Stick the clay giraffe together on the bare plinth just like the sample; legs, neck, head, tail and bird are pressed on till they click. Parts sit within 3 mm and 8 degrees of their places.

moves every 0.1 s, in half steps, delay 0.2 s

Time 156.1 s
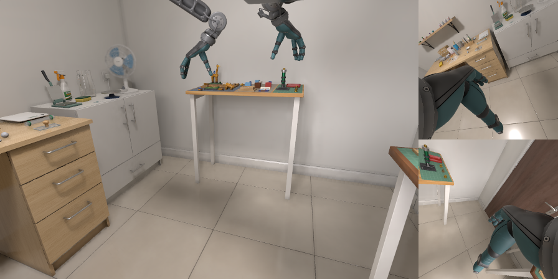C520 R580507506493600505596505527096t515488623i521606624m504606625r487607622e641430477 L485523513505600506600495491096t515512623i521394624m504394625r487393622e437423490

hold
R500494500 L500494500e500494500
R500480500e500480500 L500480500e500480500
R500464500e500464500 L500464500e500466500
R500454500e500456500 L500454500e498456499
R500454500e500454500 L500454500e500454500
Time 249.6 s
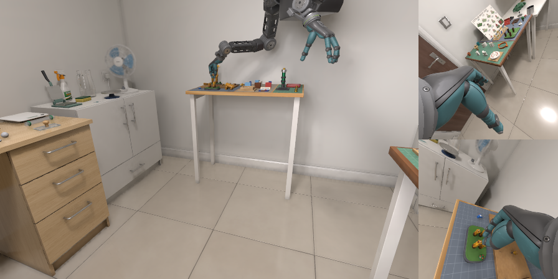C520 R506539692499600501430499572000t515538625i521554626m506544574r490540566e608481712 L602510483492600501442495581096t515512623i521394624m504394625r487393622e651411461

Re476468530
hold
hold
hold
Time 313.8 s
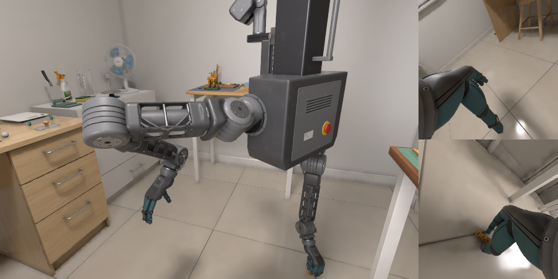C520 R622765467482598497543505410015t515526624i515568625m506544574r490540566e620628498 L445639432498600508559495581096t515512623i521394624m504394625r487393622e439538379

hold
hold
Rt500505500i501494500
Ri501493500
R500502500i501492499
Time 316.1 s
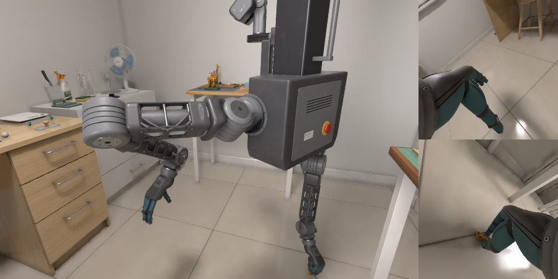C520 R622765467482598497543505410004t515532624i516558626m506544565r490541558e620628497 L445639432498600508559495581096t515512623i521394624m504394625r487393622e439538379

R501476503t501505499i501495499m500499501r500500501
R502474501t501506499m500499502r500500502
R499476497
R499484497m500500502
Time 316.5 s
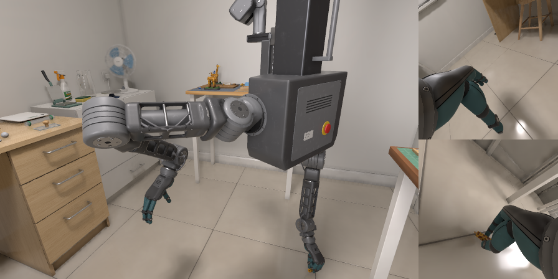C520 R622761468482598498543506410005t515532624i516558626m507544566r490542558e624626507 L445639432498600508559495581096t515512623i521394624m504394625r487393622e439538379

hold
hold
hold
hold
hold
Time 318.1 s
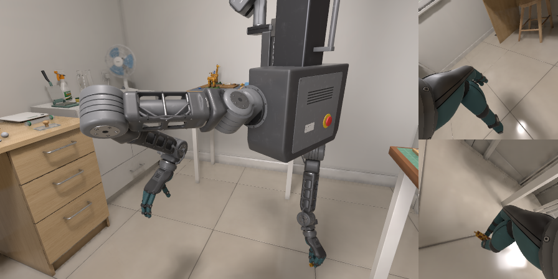C520 R622751467482598497543505410004t516532625i516559626m507544568r490542559e626616513 L445631432498600508559495581096t515512623i521394624m504394625r487393622e439531379

R499454502e500456509 L500454500e503460495
R500460500e500460500 L500460500e500458500
R499462497e499462497 L500462500e499460502
R499460497e500460500 L499460497e500462500
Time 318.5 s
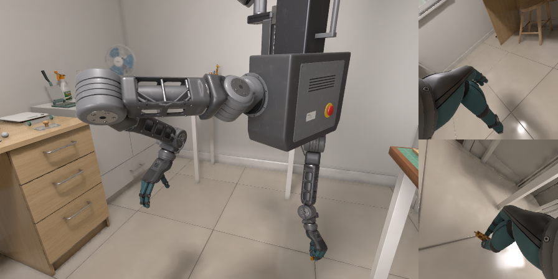C520 R622740468482598498543506410004t516532625i516559626m507544568r490542559e626606515 L445621432498600508559495581096t515512623i521394624m504394625r487393622e439522378

R500458500e500460500 L501460498e501460498
R500458500e500458500 L500458500e500458500
R500458500e500458500 L499458502e500458500
R500460500e499460497 L500460500e499458502
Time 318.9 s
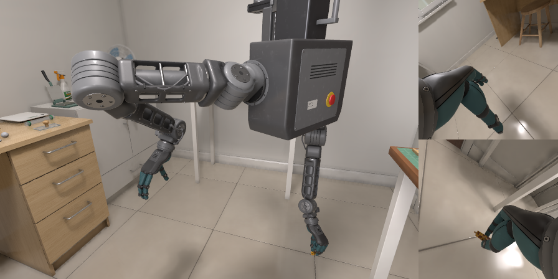C520 R622731467482598497543505410004t516532625i516559626m507544568r490542559e626598515 L445612432498600508559495581096t515512623i521394624m504394625r487393622e439514378

R500458500e500458500 L500458500e500458500
R500460500e501458498 L500460500e500458500
R500462500e499460497 L500462500e499460502
R500458500e499458502 L500458500e501460498
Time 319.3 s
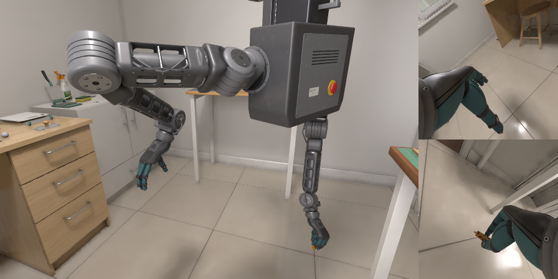C520 R622722467482598497543505410004t516532625i516559626m507544568r490542559e626588515 L445603432498600508559495581096t515512623i521394624m504394625r487393622e439504378

R500456500e501458503 L500456500e501458498
R500460500e501458498 L500460500e499458502
R500462500e499460497 L500462500e499458502
R501460498e500460500 L500460500e500460500
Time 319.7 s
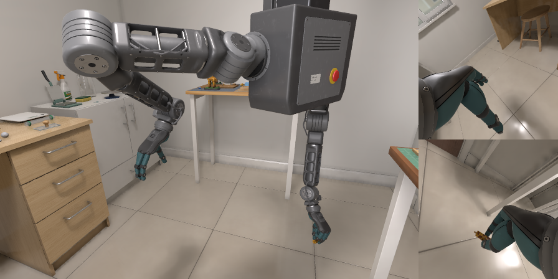C520 R622713468482598497543505410004t516532625i516559626m507544568r490542559e626579515 L445594432498600508559495581096t515512623i521394624m504394625r487393622e439496378

R500460500e500460500 L500460500e500460500
R500460500e501460498 L500462500e499460502
R500458500e501458503 L500458500e501460498
R500458500e501458503 L500458500e501460498
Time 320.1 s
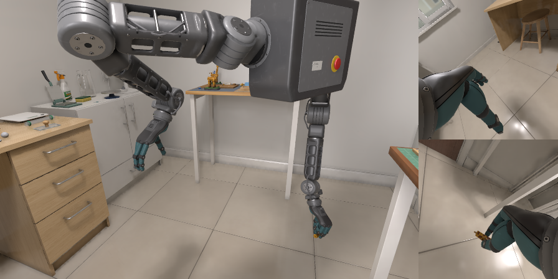C520 R622705467482598497543505410004t516532625i516559626m507544568r490542559e626571515 L445585432498600508559495581096t515512623i521394624m504394625r487393622e439487378

R500460500e500460500 L500460500e500460500
R500462500e499460497 L500462500e499460502
R500460500e499460502 L500458500e501460498
R500460500e499460502 L500460500e501460498
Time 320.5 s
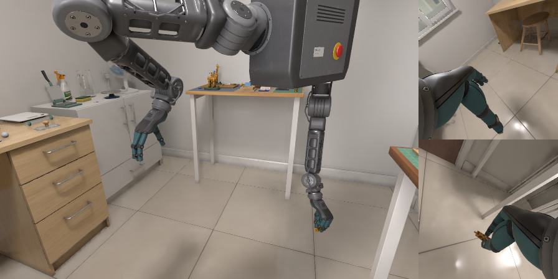C520 R622696467482598497543505410004t516532625i516559626m507544568r490542559e626562515 L445576432498600508559495581096t515512623i521394624m504394625r487393622e439478378

R500462500e499460497 L500462500e499460502
R500460500e499460497 L500462500e499458502
R500458500e501458498 L500460500e500458500
R500456500e502456501 L500456500e501458498
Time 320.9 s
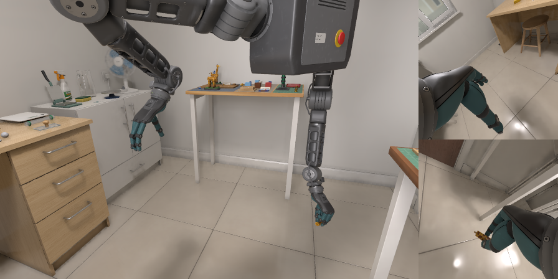C520 R622687468482598497543505410004t516532625i516559626m507544568r490542559e626553515 L445568432498600508559495581096t515512623i521394624m504394625r487393622e439469378

R500458500e501458498 L500458500e500456500
R500460500e500458500 L500458500e499456502
R500460500e499460502 L500460500e500460500
R500460500e499460502 L500460500e500460500
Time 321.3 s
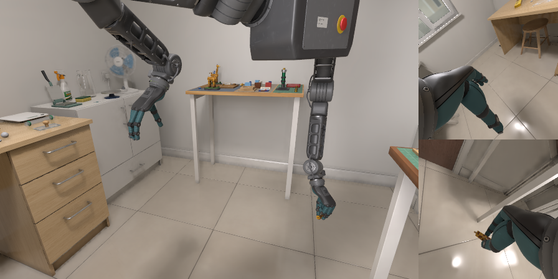C520 R622678468482598497543505410004t516532625i516559626m507544568r490542559e626544515 L445558432498600508559495581096t515512623i521394624m504394625r487393622e439460378

R500460500e500460500 L500460500e500460500
R500460500e500460500 L500460500e501460498
R500460500e501460498 L500462500e500460500
R500462500e499460493 L500464500e498458503
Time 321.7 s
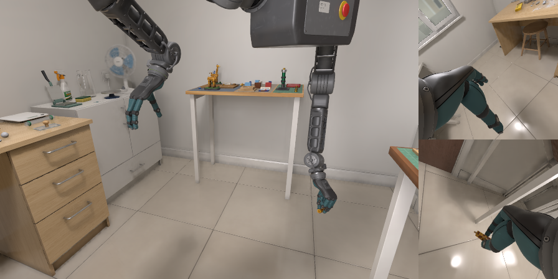C520 R622669468482598497543505410004t516532625i516559626m507544568r490542559e626535515 L445550432498600508559495581096t515512623i521394624m504394625r487393622e439451378

R500468500e498462483 L500466500e497454510
R498474499e497470485 L500472500e497460510
R500480500e499478493 L498480499e497474505
R502486501e500486500 L500488500e500488500
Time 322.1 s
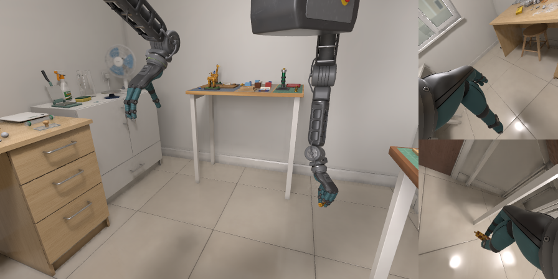C520 R622661468482598497543505410004t516532625i516559626m507544568r490542559e626527513 L445542432498600508559495581096t515512623i521394624m504394625r487393622e439442379

L502494501e500496496
Le500498500
L500498500
hold
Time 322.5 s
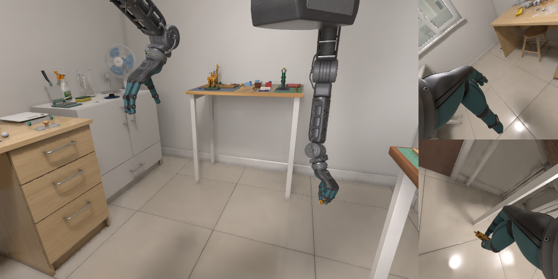C520 R622658468482598497543505410004t516532625i516559626m507544568r490542559e626524512 L445539432498600508559495581096t515512623i521394624m504394625r487393622e439438380

hold
hold
R500494500e500494500 L500494500e501494498
R500480500e500480500 L500480500e501482498
R500464500e502464501 L500464500e500466500
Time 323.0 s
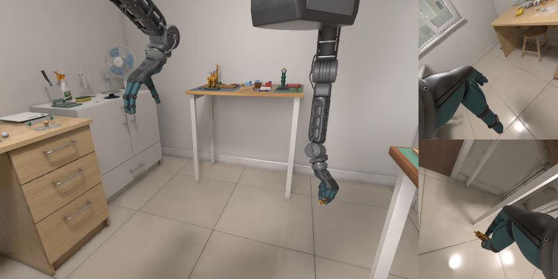C520 R622658467482598497543505410004t516532625i516559626m507544568r490542559e626524512 L445539432498600508559495580096t515512623i521394624m504394625r487393622e439438380

R500452500e502454508 L499452502e503458495
R499444502e501450519 L500444500e505460487
R499448502e501452514 L500450500e503458490
R500456500e501458503 L500456500e501458498
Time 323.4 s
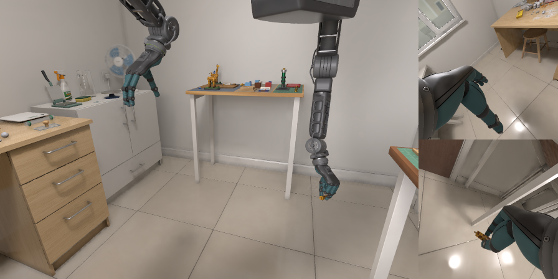C520 R622651467482598497543505410004t516532625i516559626m507544568r490542559e626517513 L445532432498600508559495581096t515512623i521394624m504394625r487393622e439432379

R501462498e499460497 L499460497e499458502
R501462498e499462495 L501462498e499458502
R498464499e500462491 L500464500e496458507
R498472499e498468480 L499474502e495458513
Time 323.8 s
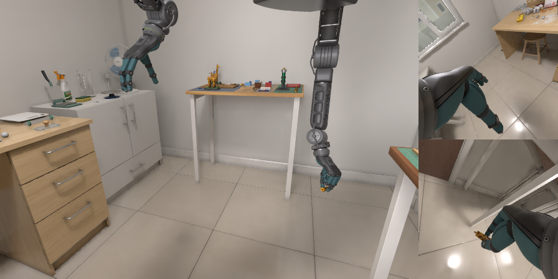C520 R622641468482598497543505410004t516532625i516559626m507544568r490542559e626507515 L445521432498600508559495581096t515512623i521394624m504394625r487393622e439423378

Re497484485 L500488500e496476511
hold
hold
hold
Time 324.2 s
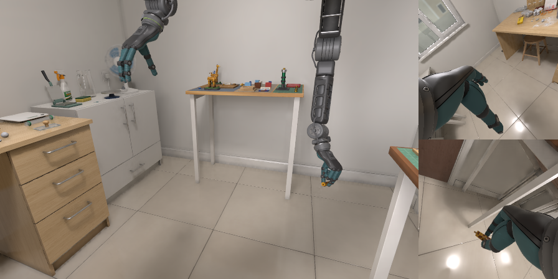C520 R622635467482598497543505410004t516532625i516559626m507544568r490542559e625501512 L445516432498600508559495580096t515512623i521394624m504394625r487393622e438415380

hold
hold
R499498497500504500500
R493494492499510497500
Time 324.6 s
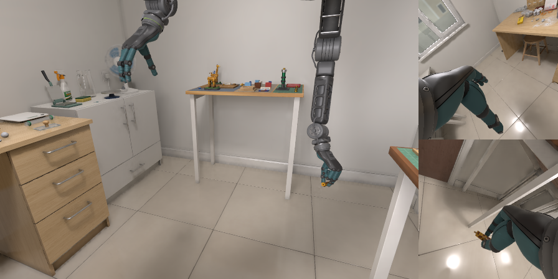C520 R622636467482598497543505410004t516532625i516559626m507544568r490542559e626501512 L445516432498600508559495581096t515512623i521394624m504394625r487393622e439416380

R483490481497522494500
R469486473495538493500
R457478466493552489500
R445472467487560486500
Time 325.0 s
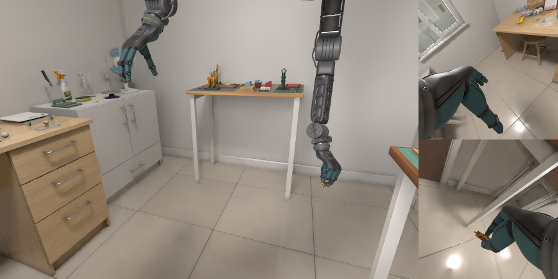C520 R620634465485599498532503405004t516532625i516559626m507544568r490542559e626501513 L445516432498600508559495581096t515512623i521394624m504394625r487393622e439416380

R433470476485566487500
R429470487484566488500
R429468499481566489500
R425466515477566492500t501506498i501494498
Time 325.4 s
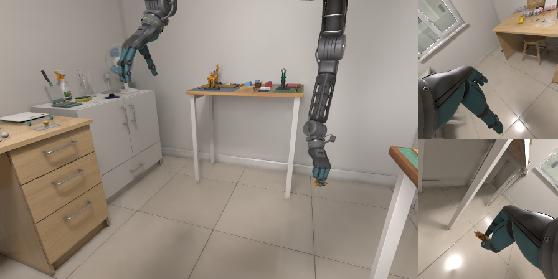C520 R607628458493600494486493401004t516532625i516559626m507544568r490542559e630500513 L445516432498600508559495581096t515512623i521394624m504394625r487393622e439416379

R423464530475568495500t501507498i501493498
R421462545474570497500t501508497i501492497m500500499
R421460561472570500500m500500498r500500499
R421456582471572506500
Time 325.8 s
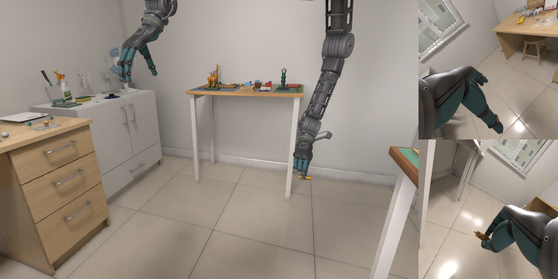C520 R591621461494598480439480423004t516532625i516558626m507544568r490542559e636498512 L445516432498600508559495581096t515512623i521394624m504394625r487393622e439416379

R426452605471576511500t501508498m500500498r500500498
R435446626469578514500
R445440646471576518500e527488497
R457432664475576523500e529486498
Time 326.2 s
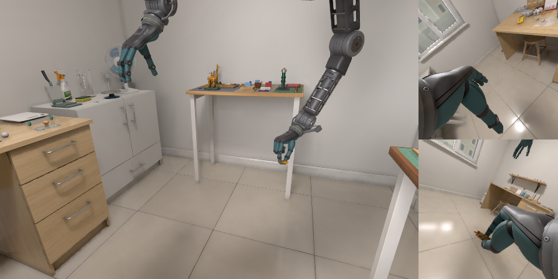C520 R573610480474591467411465472004t516532624i516558626m507544566r490542558e643496510 L445516432498600508559495581096t515512623i521394624m504394625r487393622e439416379

R473424676478574527500
R492420680481570529500 L500500500
R507416677487566527500
R519412668492560526500
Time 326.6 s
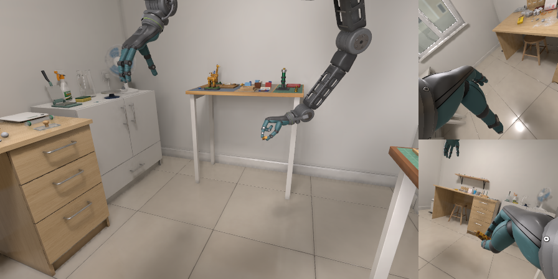C520 R563594516443578473419450530004t516532624i516558626m507544565r490542557e649493510 L445516432498600508559495580096t515512623i521394624m504394625r487393622e439416379

R529412655495552525500
R534416639497546521500
R537422620499540518500
R538430600501532514500
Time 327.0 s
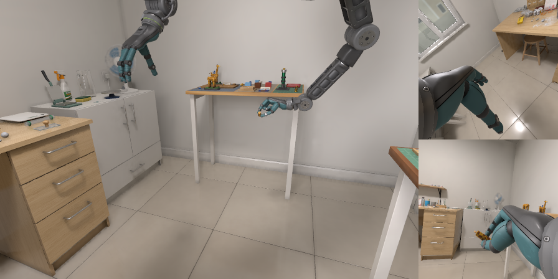C520 R566575553423564497449441562004t516532624i516558626m507544565r490542557e657489509 L445516432498600508559495581096t515512623i521394624m504394625r487393622e439415379

R534438582502526513500
R529446567501520510500
R522460550502516508500
R516472532501512505500
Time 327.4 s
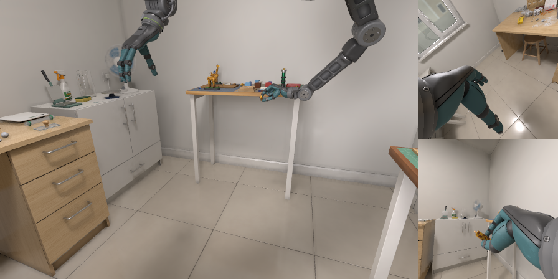C520 R573559574418555515470436571004t516532624i516558626m507544565r490542557e662485509 L445516432498600508559495581096t515512623i521394624m504394625r487393622e439415379

R509484517
R503494506t500507498i501493498
Rt500505499i501495499r500500501
Rm500500501r500500502
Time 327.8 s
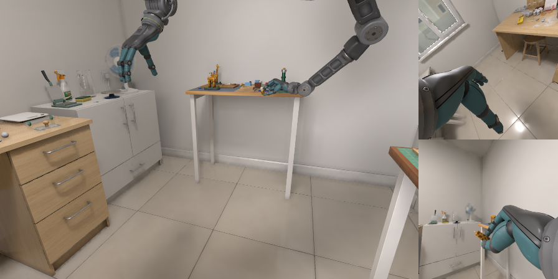C520 R576554581418553521477435573004t516532624i516558626m507544565r490542557e664483508 L445516432498600508559495581096t515512623i521394624m504394625r487393622e439415379

Rt500506499m500500502
R502498501499502502500
R513488505498510508500
R526476508495518518500
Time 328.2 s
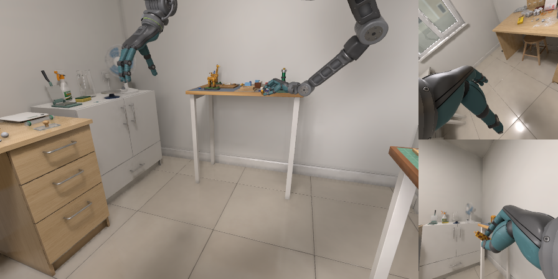C520 R576554581418553521477435573004t515532624i516559626m507544567r490542559e664483508 L445516432498600508559495581096t515512623i521394624m504394625r487393622e439415380

R538464510492524526500e513496468
R545456514489530531500
R548450516488532533500
R549450514488532533500
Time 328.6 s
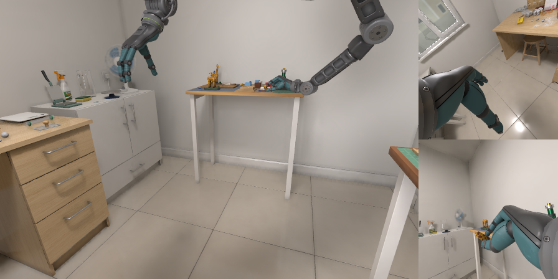C520 R582547583415542531497437578004t515532625i516559626m507544567r490542559e666483503 L445516432498600508559495581096t515512623i521394624m504394625r487393622e439415380

R548450516490534533500
R547452515490534533500
R545452514490534533500
R547450515488532533500
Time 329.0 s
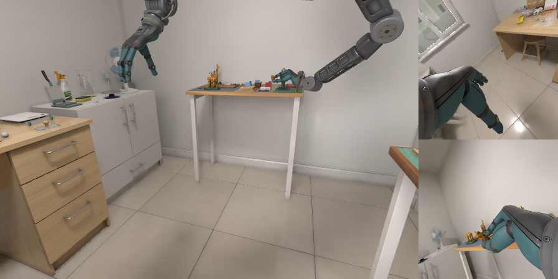C520 R593535588416524549531448580004t515532625i516559626m507544567r490542559e668483492 L445516432498600508559495581096t515512623i521394624m504394625r487393622e439415380

R546450517488532533500
R544450516490534533500
R543450513490534533500
R543450513488532533500e457520443
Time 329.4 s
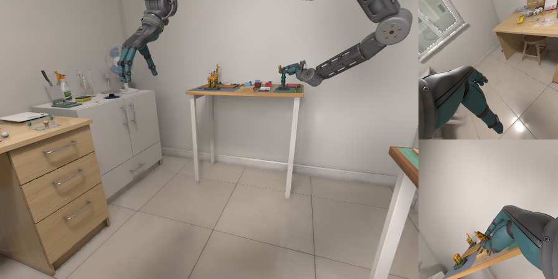C520 R603524592426510566560467572004t515532625i516559626m507544567r490542559e666485480 L445516432498600508559495581096t515512623i521394624m504394625r487393622e439415380

R544450516488532533500e447524447
R541450517489532531500e451522461
R532458513492526526500e475512483
R524470511494520519500e497502501
